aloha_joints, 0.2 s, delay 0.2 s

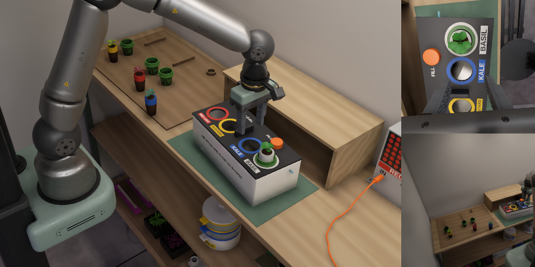R joints 3 20 -33 102 11 62 51, 460 -235 190, 0 0 -100, -100 0 0, 53. Torso joints 513. Base. Camera -201 -912 921, 46 62 -63, 80 -59 0
[0.047, 0.340, -0.569, 1.777, 0.201, 1.082, 0.885, 0.48, 0.513, 0.000, 0.000, 0.000]

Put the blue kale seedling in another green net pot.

[-0.157, 0.199, -0.531, 1.965, 0.115, 1.011, 1.143, 0.48, 0.513, 0.000, 0.000, 0.000]
